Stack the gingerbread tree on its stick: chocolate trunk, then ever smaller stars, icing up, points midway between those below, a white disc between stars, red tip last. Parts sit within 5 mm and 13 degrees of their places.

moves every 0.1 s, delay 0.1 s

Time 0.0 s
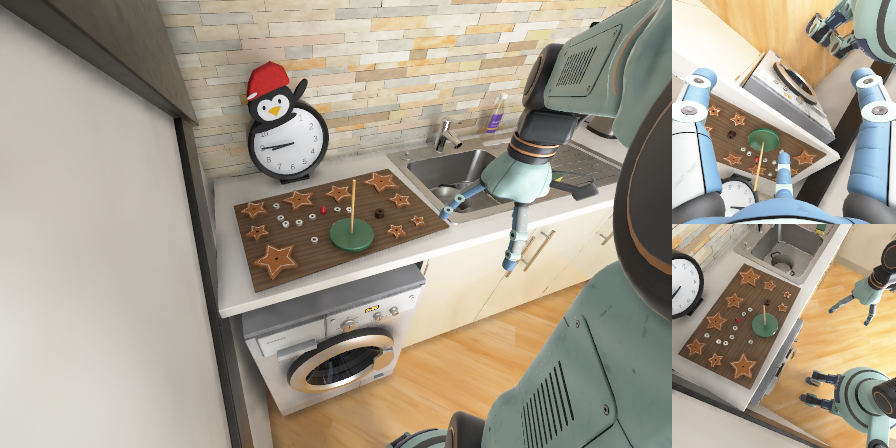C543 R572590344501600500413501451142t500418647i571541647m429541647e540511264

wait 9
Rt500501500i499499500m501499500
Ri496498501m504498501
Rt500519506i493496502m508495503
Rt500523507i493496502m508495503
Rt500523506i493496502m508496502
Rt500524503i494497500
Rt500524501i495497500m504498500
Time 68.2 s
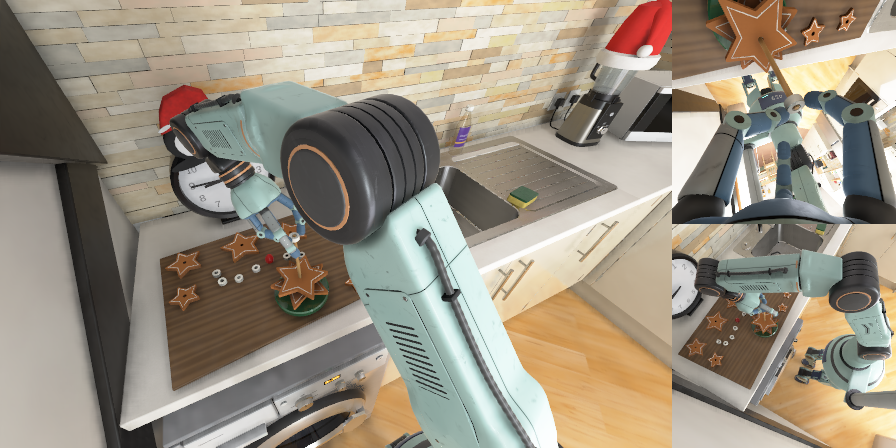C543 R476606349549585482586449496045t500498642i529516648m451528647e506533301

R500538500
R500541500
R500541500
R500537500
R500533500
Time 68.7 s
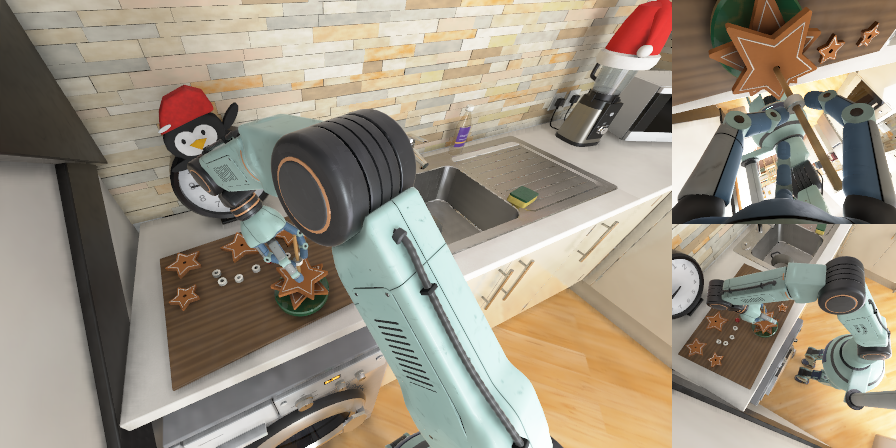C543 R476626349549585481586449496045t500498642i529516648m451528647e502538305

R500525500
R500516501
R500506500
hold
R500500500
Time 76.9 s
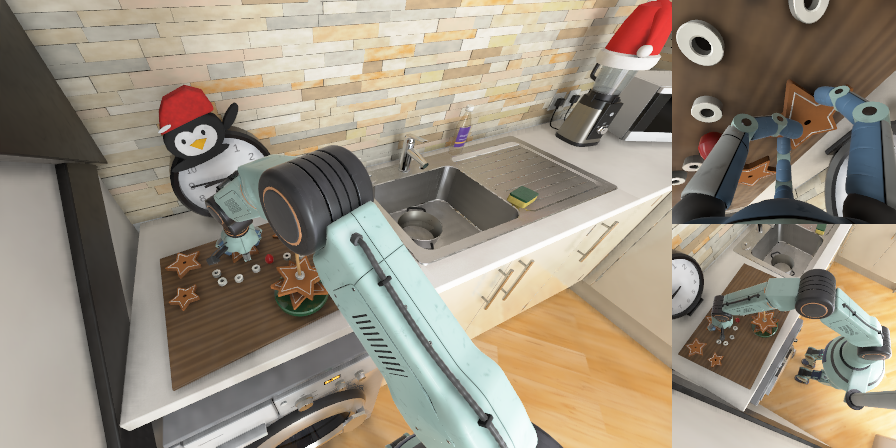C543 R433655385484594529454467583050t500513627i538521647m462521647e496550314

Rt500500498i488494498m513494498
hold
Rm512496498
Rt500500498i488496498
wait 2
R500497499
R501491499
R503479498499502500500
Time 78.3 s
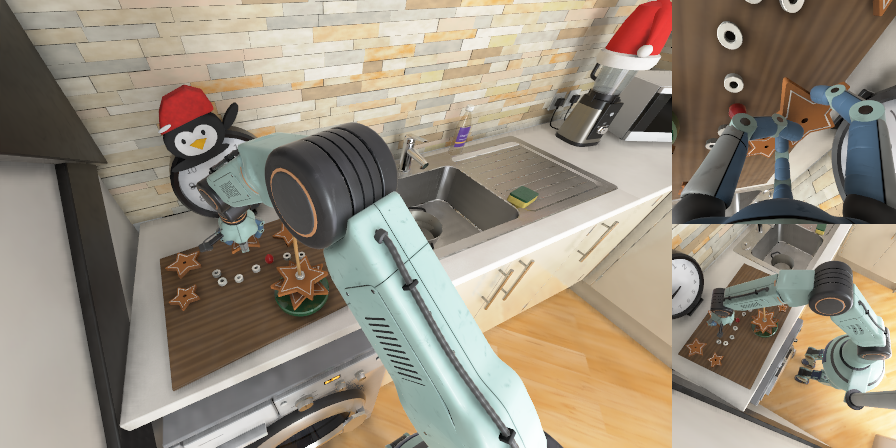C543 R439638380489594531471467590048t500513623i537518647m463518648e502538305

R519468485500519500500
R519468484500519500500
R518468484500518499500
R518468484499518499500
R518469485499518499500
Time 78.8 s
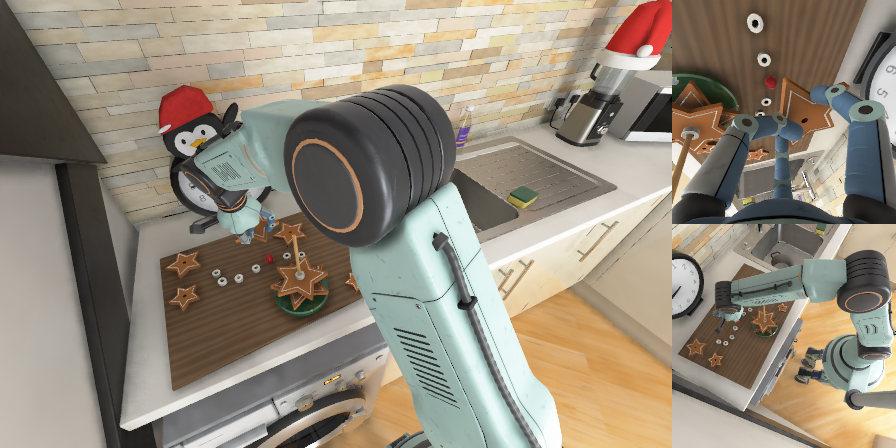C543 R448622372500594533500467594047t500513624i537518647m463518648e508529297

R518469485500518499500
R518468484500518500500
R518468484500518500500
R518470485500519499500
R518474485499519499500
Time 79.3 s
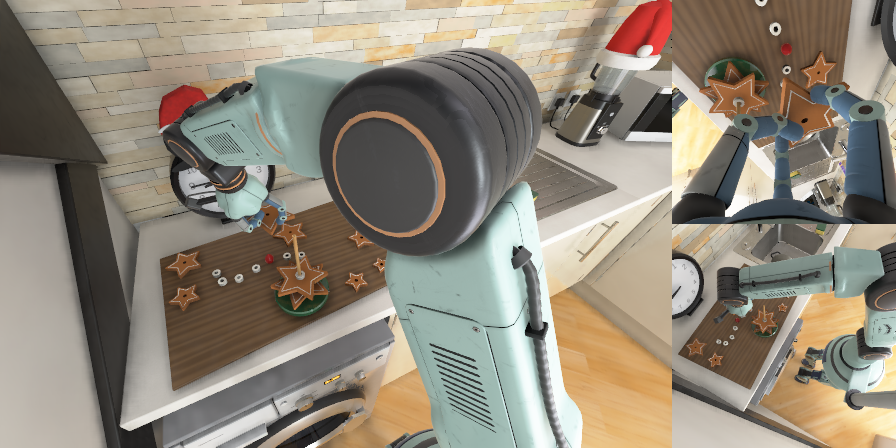C543 R460603363511594531535467588048t500513623i537518647m463518648e517521288

R519484484499518499500
R520494484500518499500
R518504485500516499500
R514510487500513500500
R508508493500508500500
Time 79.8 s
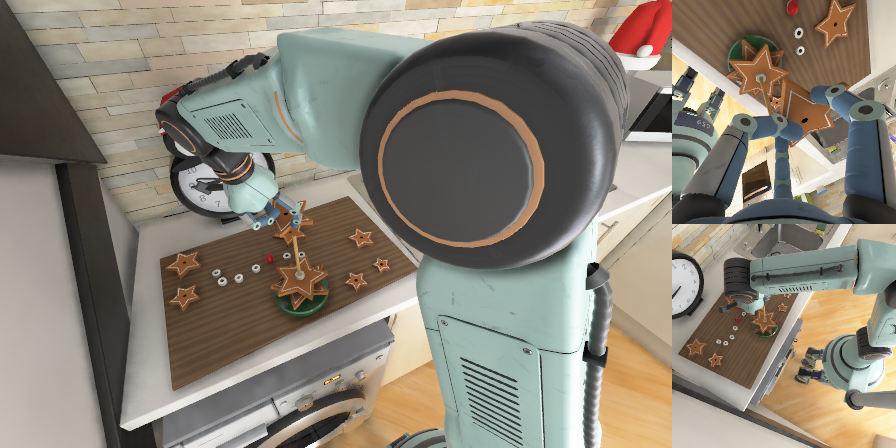C543 R470599354521595525561467572048t500513623i537518647m463518648e522518283

R503503498
hold
hold
R501500495
R502501489
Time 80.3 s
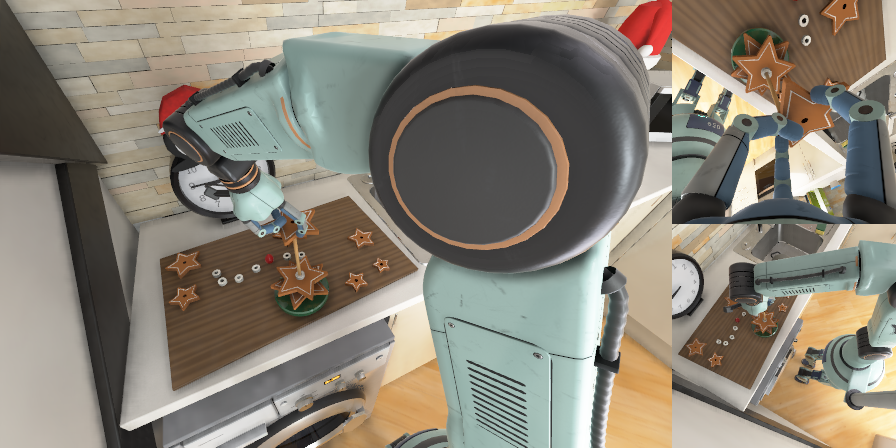C543 R472600353522595524564467569047t500513624i537518647m463518648e522518283

R502501486
R502501487
R501503493
R500506498
R500507500
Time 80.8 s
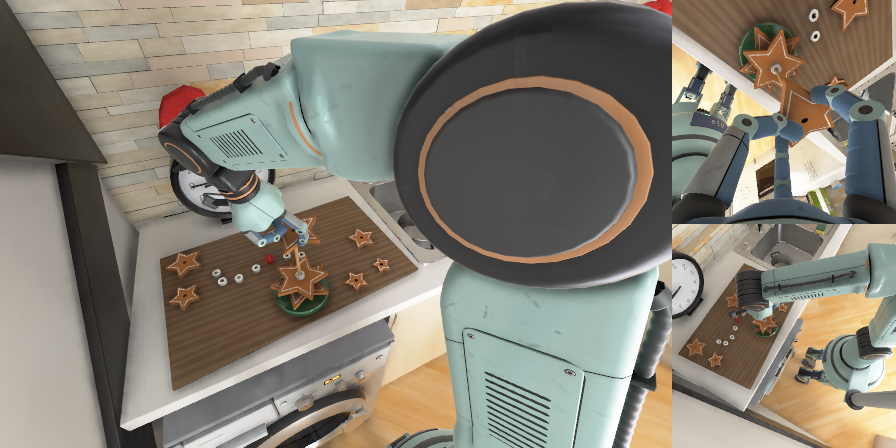C543 R472601347522595524564467569048t500513623i537518647m463518648e524517280

R500509500
R500514500
R500521500
R500529500
R500536500
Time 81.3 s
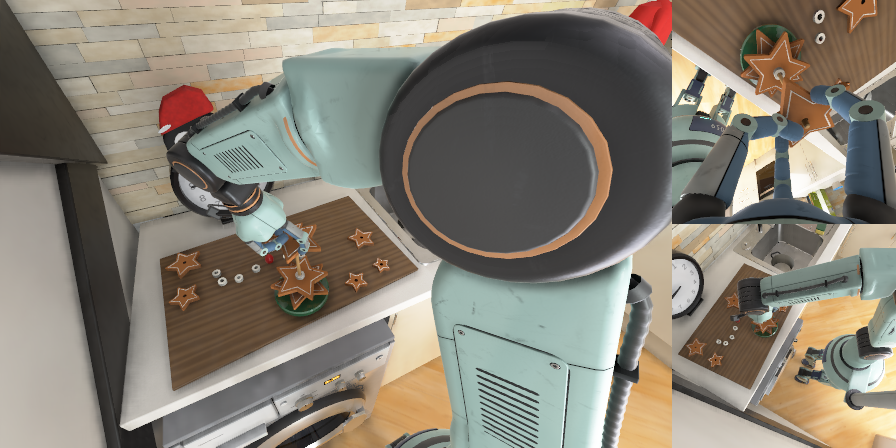C543 R472608347522595524564467569048t500513623i537518647m463518648e523517282

R500539500
R500539500
R500535500
R501531500
R501521500501500500500
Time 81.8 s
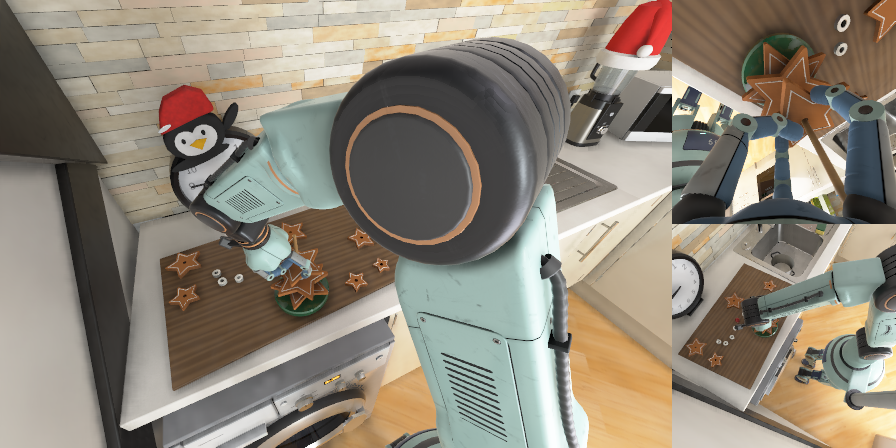C543 R473630347522595524564468569047t500513624i537518647m463518648e515522288

R500514500
R500507500500500500500
hold
hold
hold
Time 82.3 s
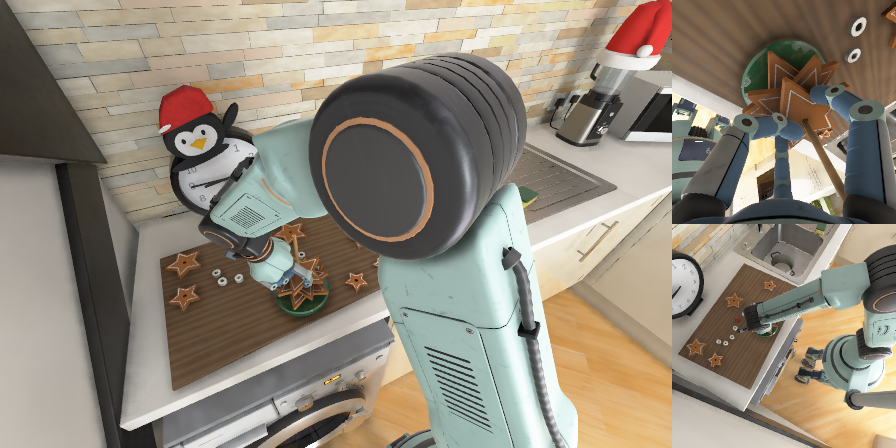C543 R473635347522594524564467569047t500513623i537518647m463518648e514523289

Ri510506500m490506500
Rt500500501i515509500m485509500
Ri515509500m485509500
Rt500500501i512508499m486508499
Rt500500501i501502499m498503499
Rt500500501i496500499m503501499
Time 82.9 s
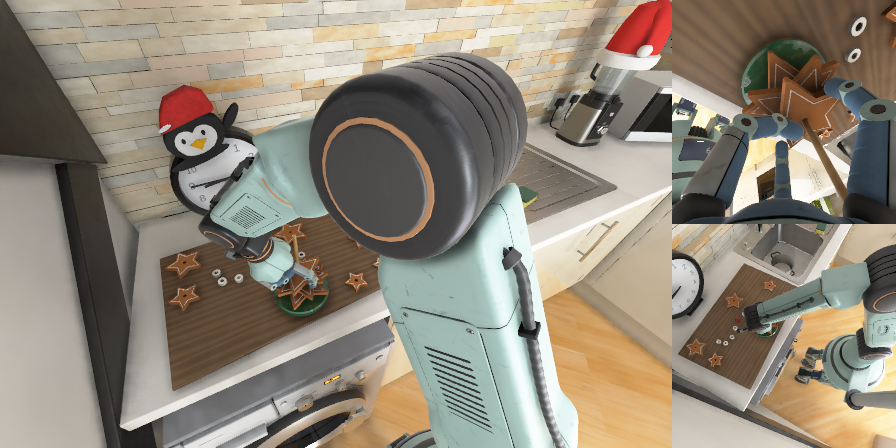C543 R473635347522594524564467569072t500513624i553527647m447527648e514523289

Rt500500502m506499500
Ri496500500m505499500
Rt500499502
Rt500500501
Rt500500498
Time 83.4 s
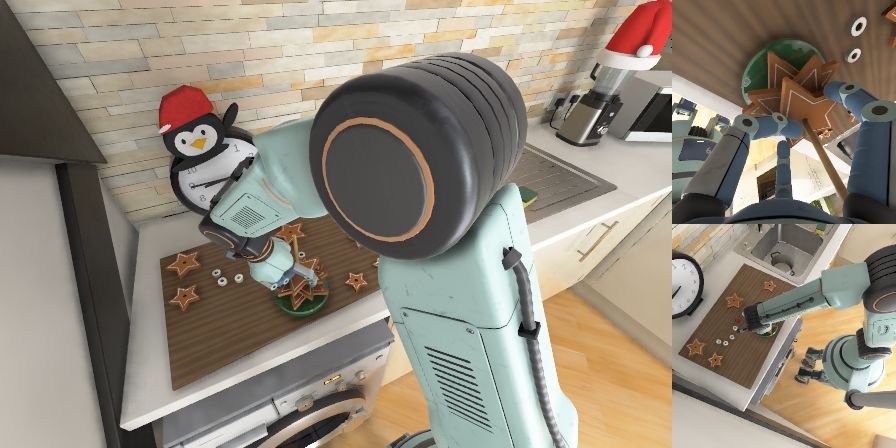C543 R473635347522594524564467569065t500513627i547527647m453527647e514523289

hold
R499498500
R497492497t500500498
R492485494
R480485490501499499500
R468490489501498497500
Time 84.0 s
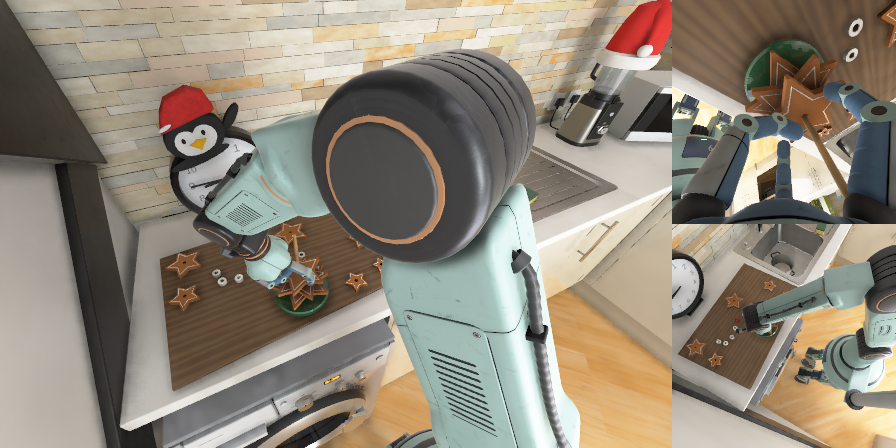C543 R470631345523594524564467569065t500513624i547527647m453527647e513523287

R460498503501496495500t500500501
R457506519502494493500
R457512526502493493500
R458516526502493493500t500500501
R465523522503493492500t500500501
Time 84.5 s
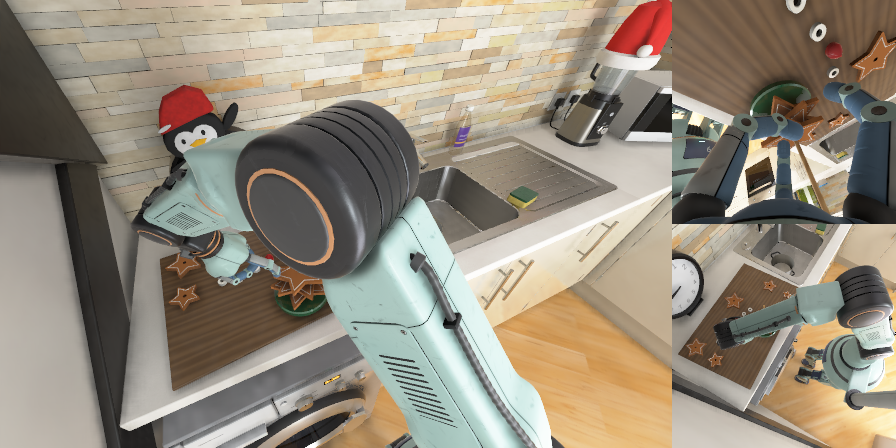C543 R448633351530591529553458574065t500513624i547527647m453527647e494537295

R471531517503493492500t500500502
R480531512503494494500
R489525507502496496500t500499502
R496513503
Rt500500498
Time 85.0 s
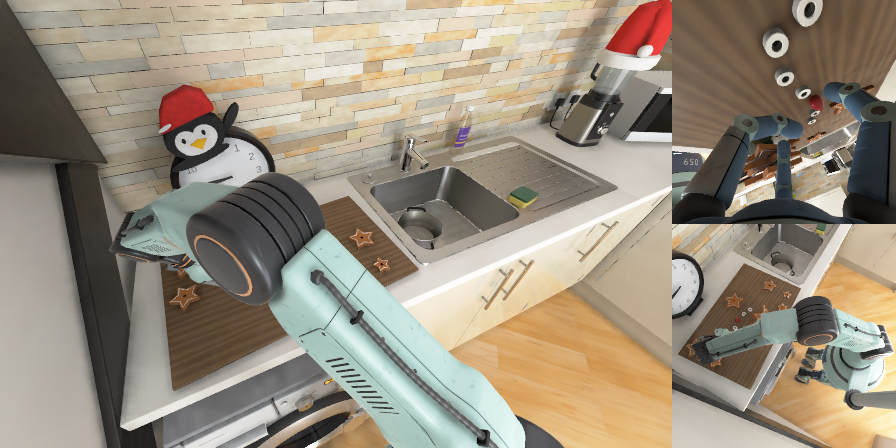C543 R437646358538585536540450576064t500513627i547527647m453527647e481553299

hold
Rt500501497
R500501500t500497502i492495500
Rt500488511i487493500
Rt500488511i488493500
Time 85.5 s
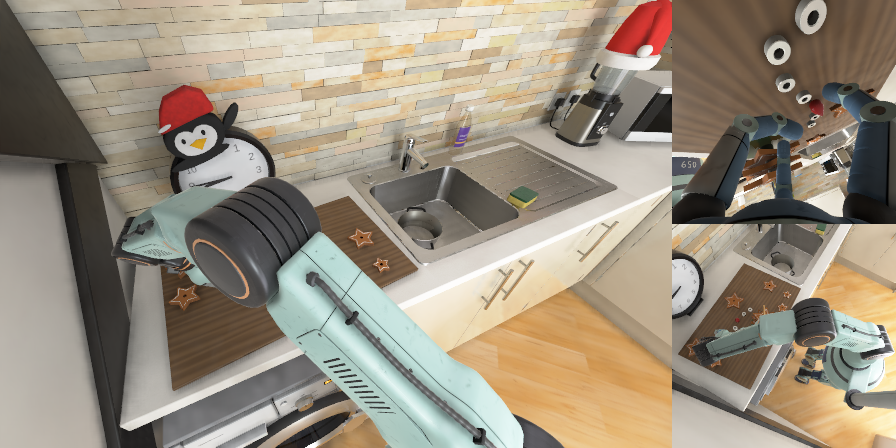C543 R437647358538585536540450576058t500510628i542524647m453527647e481553299

Rt500491508
Rt500496504
hold
Rt500499502
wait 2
Rt500498503
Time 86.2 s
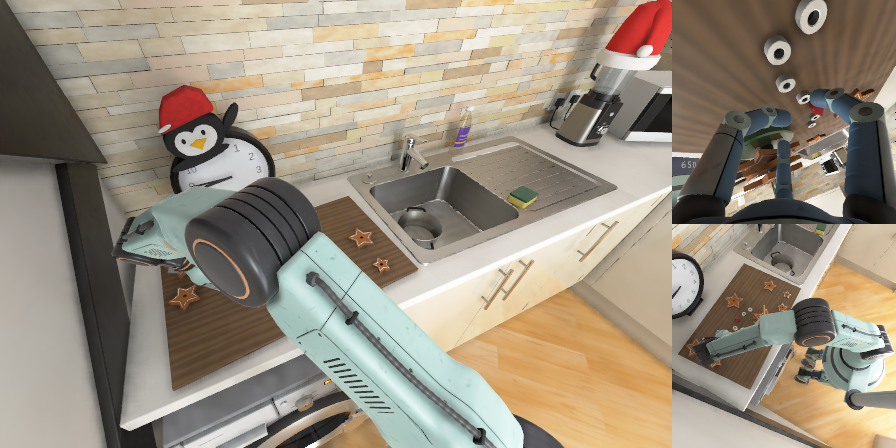C543 R437647358538585536541450576046t500500638i534520647m453527647e481552299

Rt500493507
Rt500492508
hold
hold
hold
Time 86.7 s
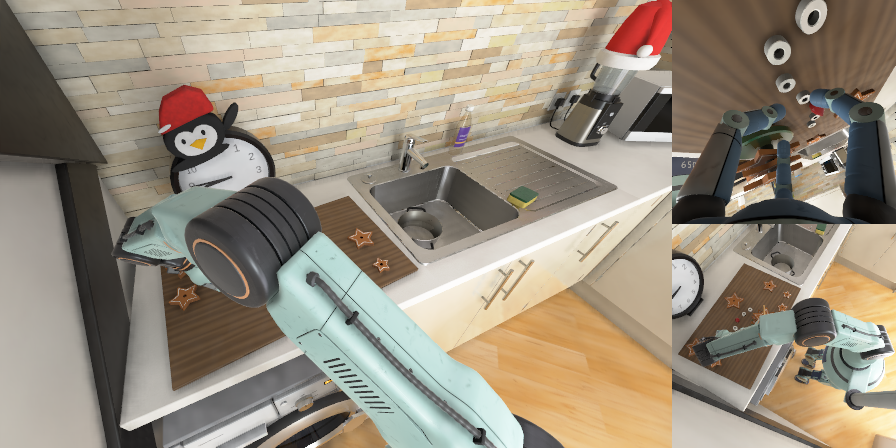C543 R437647358538585536541450576052t500492647i534520647m453527647e481552299

hold
hold
hold
Rt500507496
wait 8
R500509500
R499518500
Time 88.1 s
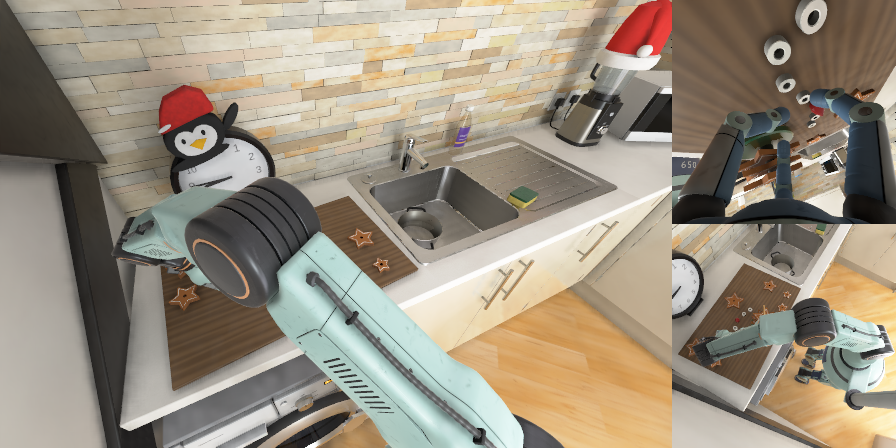C543 R437647358537585536541450576047t500499643i534520647m453527647e481553300

R499520500
R500514500
R501507500
R500502500
R500500500
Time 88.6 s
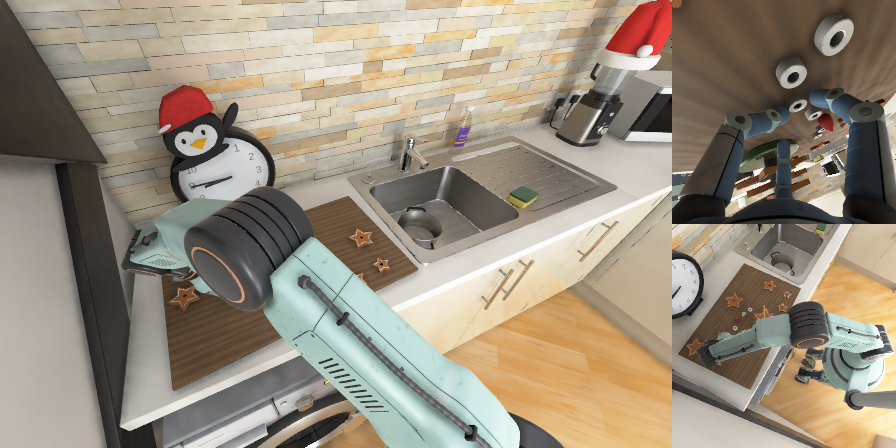C543 R437655358538585536541450576047t500499643i534520647m453527647e479556300

hold
Ri497498500
Ri498499501
Ri498499501
Ri498499501
Ri497498500
Ri497498500
Ri497498500
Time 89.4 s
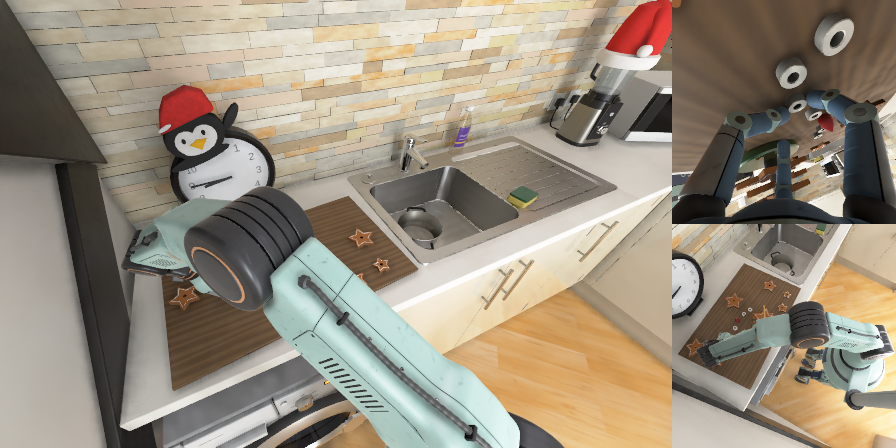C543 R437655358537585536541450576044t500499643i531518648m453527647e479556300

Ri497498500
Rt500499501i497498500
Ri496498500
hold
Rt500499501
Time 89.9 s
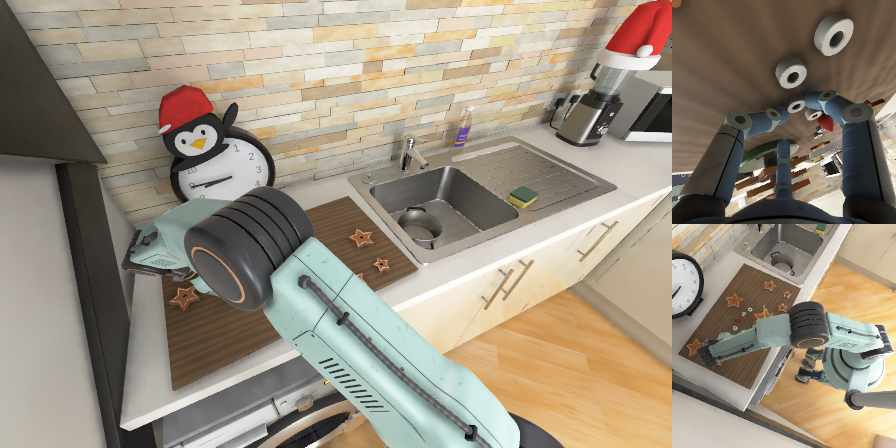C543 R437654358537585536541450576043t500498644i529517648m453527647e479556300

hold
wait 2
Rt500500499
Rt500501499
R500500500
R500495500
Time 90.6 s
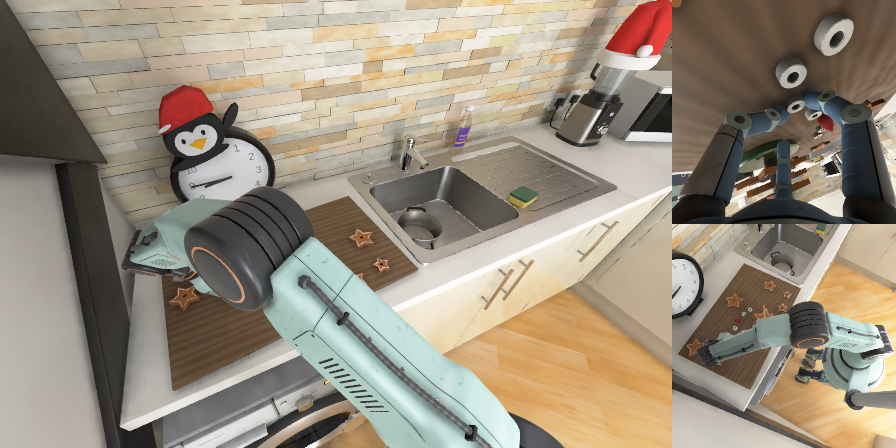C543 R437654358537585536541450576043t500498643i528517648m453527647e479556300

R501489500
R503479499500502500500
R506472498500506500500
R512468497500512500500
R518469497500516500500
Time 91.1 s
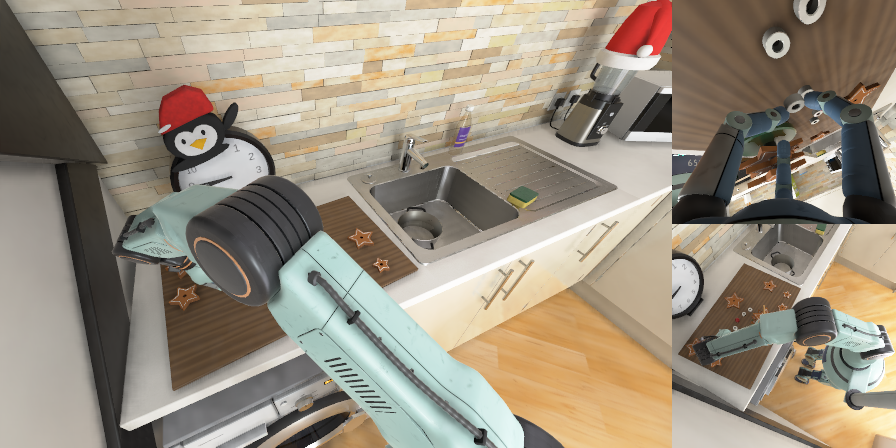C543 R440643357540585533548450572043t500498643i528517648m453527647e483550299

R520469496500518500500
R520470496500518499500
R520470496500519499500
R520470496500519499500
R519471496500518499500
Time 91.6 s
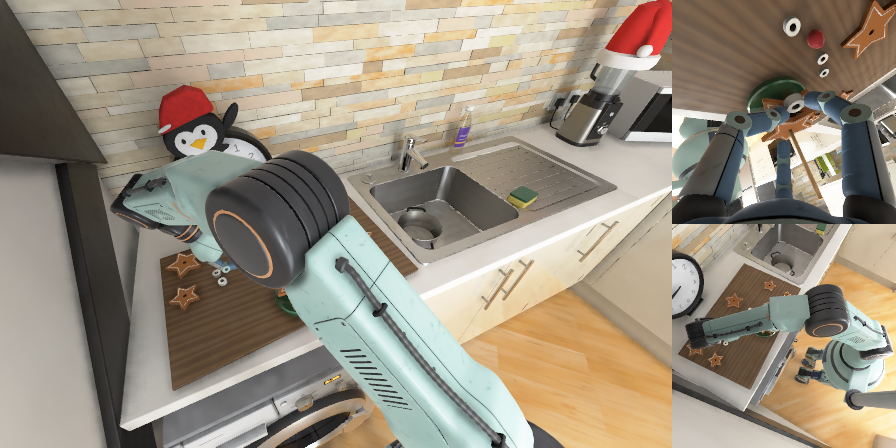C543 R451626355549585517569450552043t500498643i528517648m453527647e490544300

R519470496500518500500
R520470496499519500500
R521470496499518499500
R521470497500518499500
R520471496500518500500
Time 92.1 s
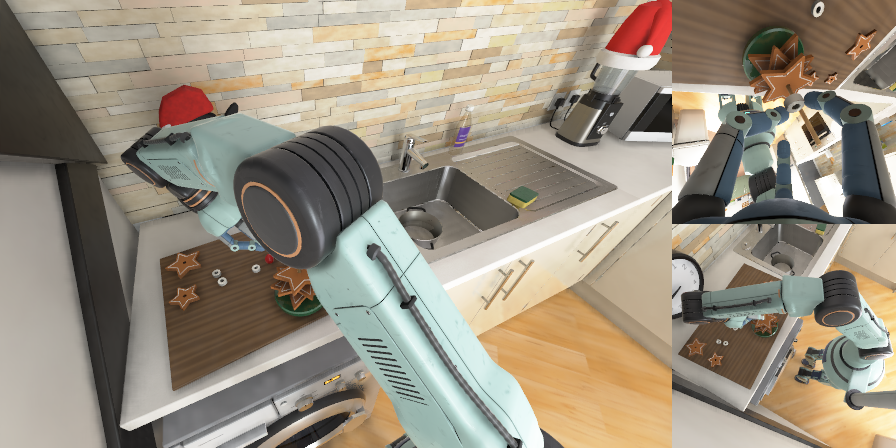C543 R462610353552585500583450525043t500498643i528517648m453527647e497538300

R521474496500519500500
R523477496500518499500
R523486496499516499500
R523494495499514499500
R514499497500509500500
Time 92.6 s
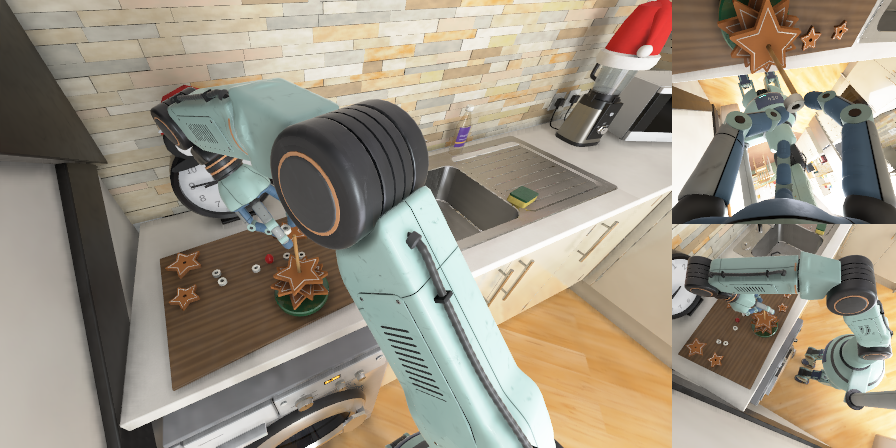C543 R474600350550585483586450499043t500498643i528517648m453527647e506533301

R505500499
hold
hold
R500501500
R501502500
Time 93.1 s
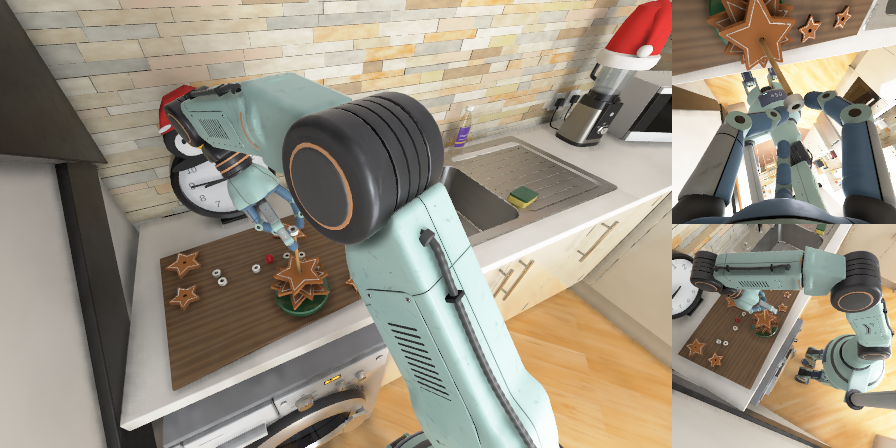C543 R476600350549585482586450496043t500498643i528517648m453527647e507532301

R501504500
R500505500
R499507500
R500508500
R500512500
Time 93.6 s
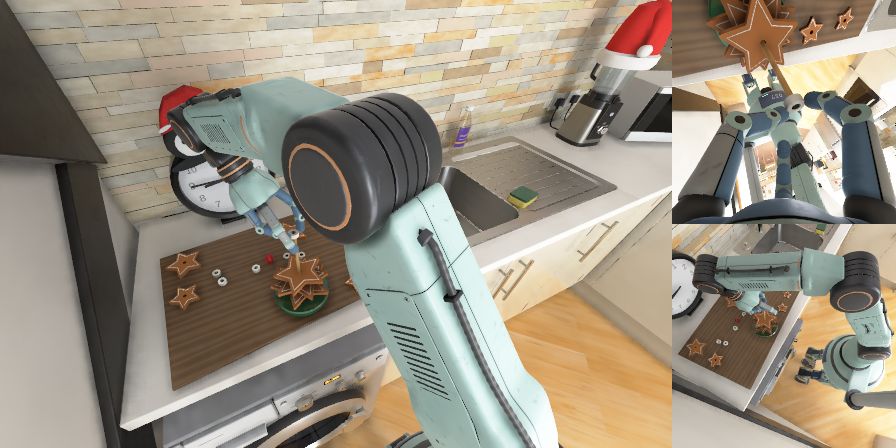C543 R476603349549585482586450496043t500498643i528517648m453527647e506532301

R500518500
R500527500
R500534500
R500537500
R500538500500500500500
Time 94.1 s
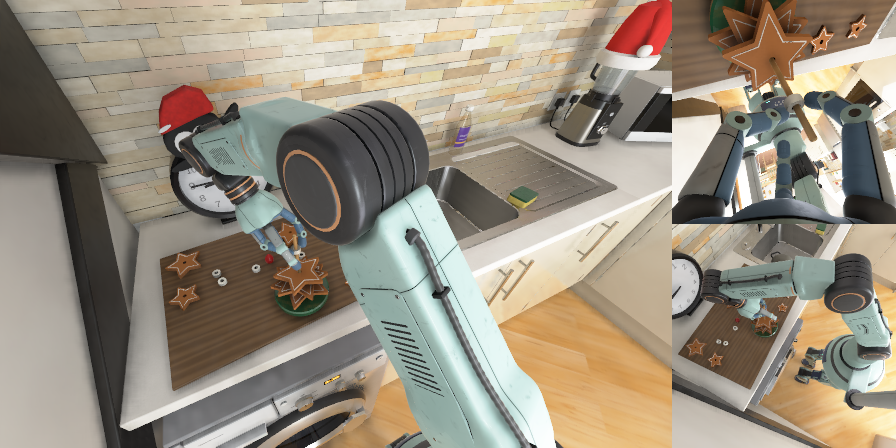C543 R476616349549585482586450496043t500498643i528517648m453527647e505535303

R500534500
R500529500
R500521500
R500513500
R500506500
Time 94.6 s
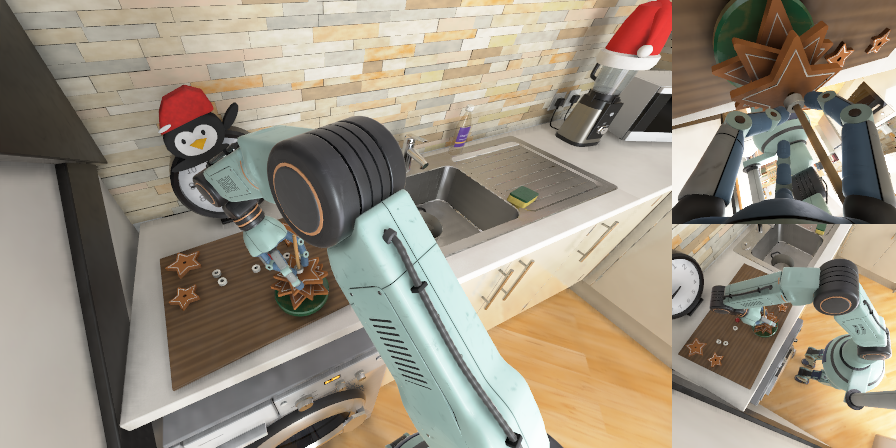C543 R476632349549585481586449496043t500498643i528517648m453527647e501539306

hold
hold
Ri503502500
Ri504502501
Rt500500501i504502501
Ri504502501
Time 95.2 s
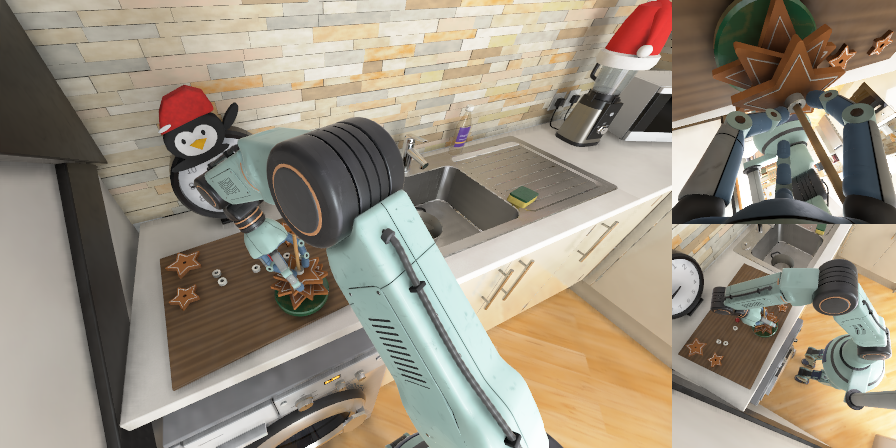C543 R476633349549585482586450496045t500498643i531518649m453527647e501540307

Rt500501500i504502501
Rt500501499
Ri503502500
hold
Ri502501500
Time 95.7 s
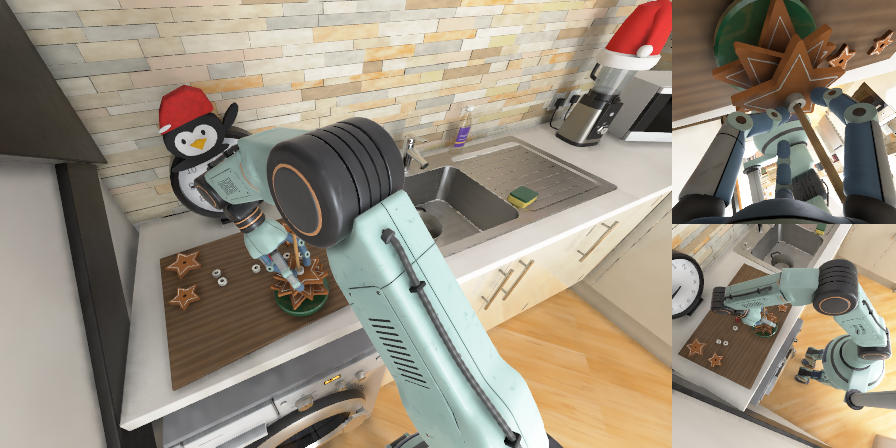C543 R476633349549585482586450496048t500499643i536521650m453527647e501540307

Ri502502500
Ri503502500
hold
R500499501i509505499
R497492503
R492485507t500501499
R483485516500498500500
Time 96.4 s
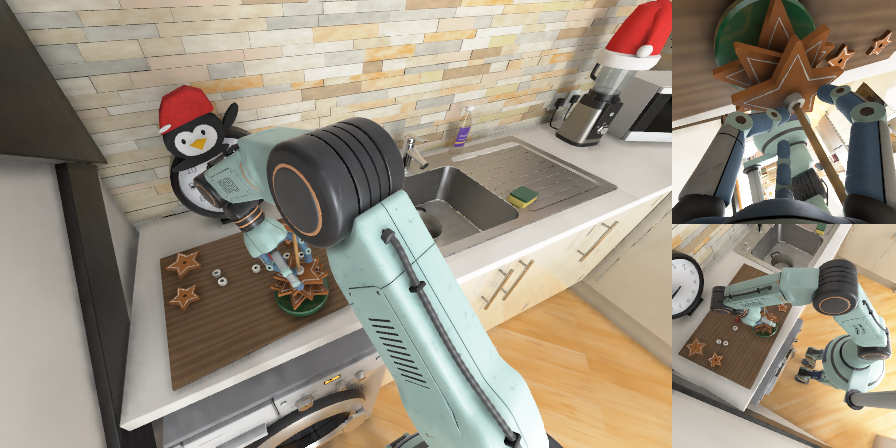C543 R475631350549585482586450496054t500499643i543525649m453527647e501540307

R475491524500495501500i502501498
R473498526500490502500
R476504525501486503500
R479508524501483504500
R479509524501482505500
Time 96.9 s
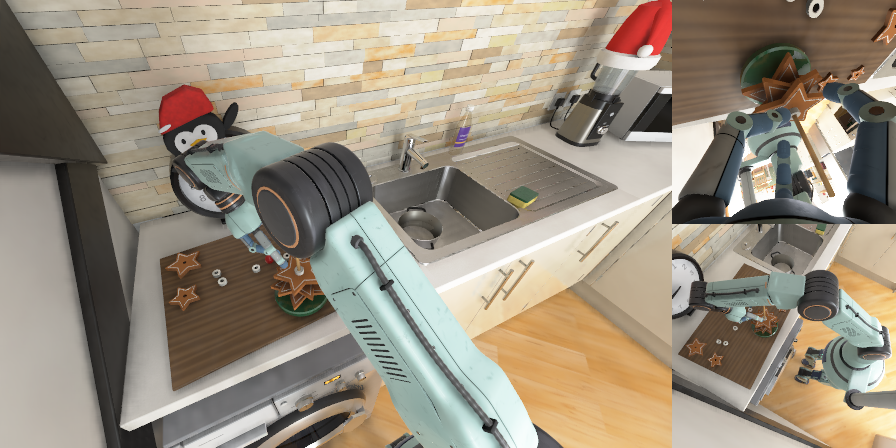C543 R464628362549587489587452508056t500500642i547527647m453527647e494549311

R480509525501482505500
R483510525501483505500
R487511525502483505500
R491512525502482504500
R495512525501482504500
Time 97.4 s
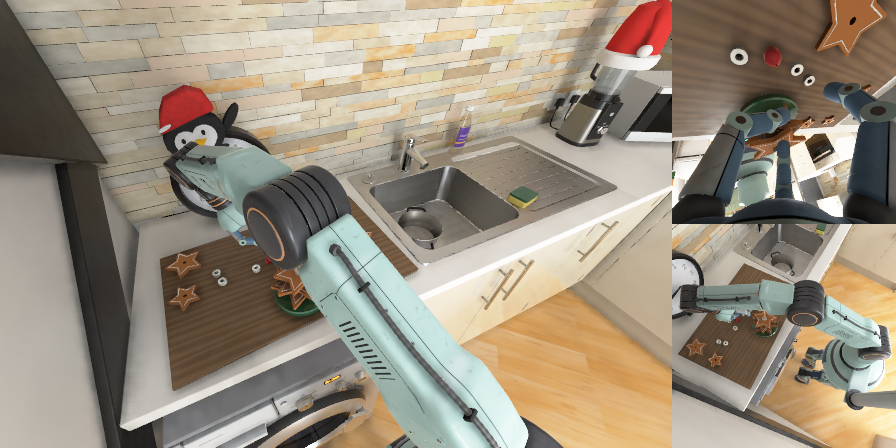C543 R453634377541591506583460538056t500500642i547527647m453527647e489559315

R498513525501483505500
R503514525501483505500
R507515524501483505500
R511516524502483505500
R514516524502483505500
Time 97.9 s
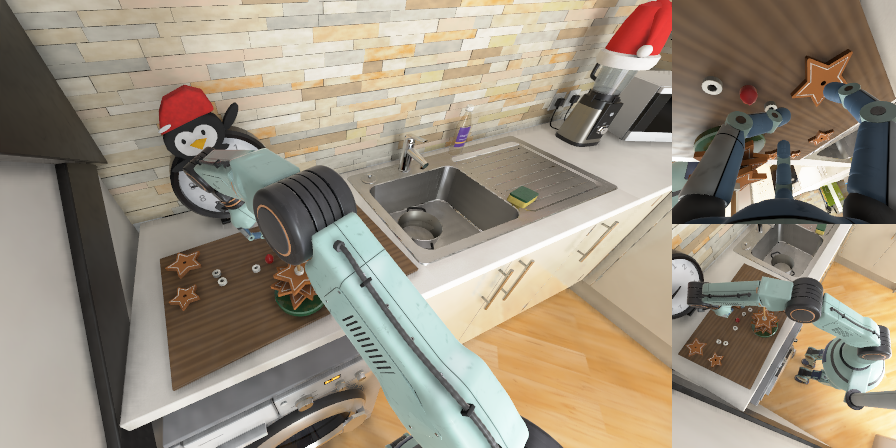C543 R453641389531593518571465561056t500500642i547527647m453527647e492559318

R514515522501485504500
R511512518501487503500
R506507510
R503502504500498501500
hold
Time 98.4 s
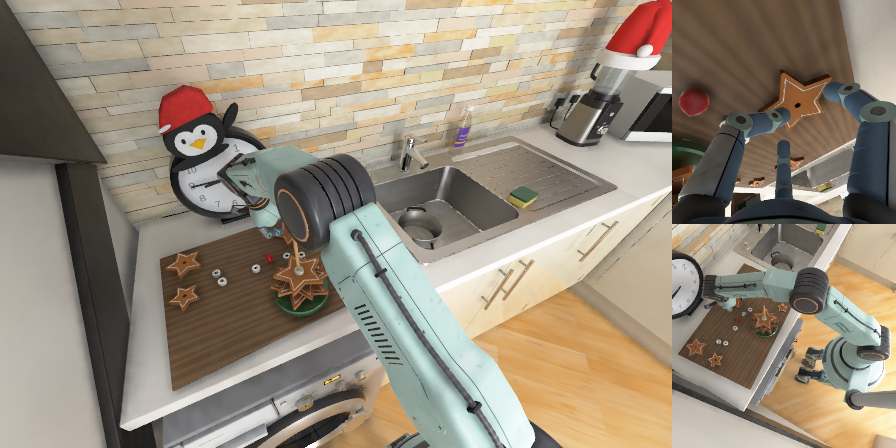C543 R459648400520595526556467576056t500500642i547527647m453527647e498557321

hold
Rt500510492
hold
hold
hold
